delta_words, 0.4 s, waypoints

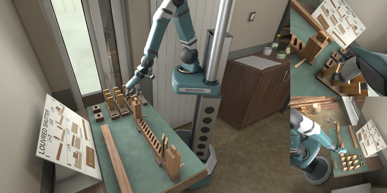R -102 513 818, -2 100 3, -91 0 -42, 20, tips 15 22 124, 15 71 125, 6 44 74. Base. Camera 649, -3 53 85, 100 5 0

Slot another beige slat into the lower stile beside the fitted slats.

R up 9 tipaway 0 close 17t501510498i501490498m500500495 B500500500
